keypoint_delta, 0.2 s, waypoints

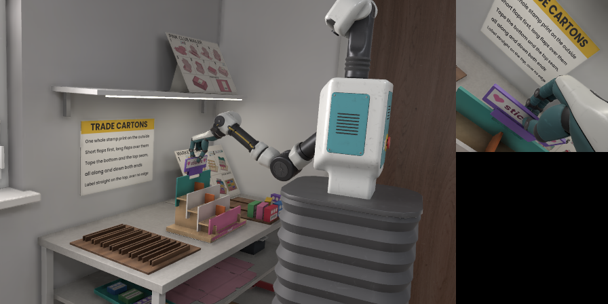R -114 292 1720, -17 98 11, -90 -19 39, 1, tips 15 38 124, 23 55 125, 7 53 125, -10 43 56, -22 42 51. Base. Camera 575, 1 15 99, 100 -6 0

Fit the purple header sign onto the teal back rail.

R487501507514500492522505489t499514495i499493497m499492496r500500500l501499501 B500500500
